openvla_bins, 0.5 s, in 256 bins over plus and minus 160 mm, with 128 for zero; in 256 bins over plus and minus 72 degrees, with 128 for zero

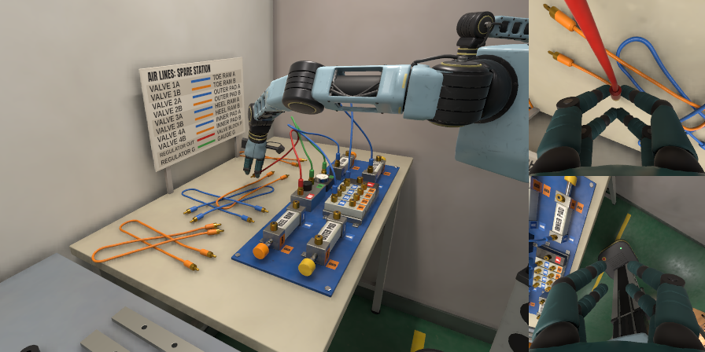R 579 -210 973, 1 92 40, 100 2 -7, 26, tips 18 -21 131, 19 22 130, -19 21 131, -19 -21 131. L -38 -14 1115, -12 78 61, -20 58 -79, 7, tips 19 10 130, 19 -14 130, -19 -5 130, -19 5 130. Base. Camera 495, -2 -92 -40

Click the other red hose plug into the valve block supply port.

128 128 128 128 128 128 60 128 128 128 128 128 128 128 128 128 128 128 128 113 74 79 126 177 149 0 128 127 127 128 130 126 128 129 126 128 127 126 128 128 128
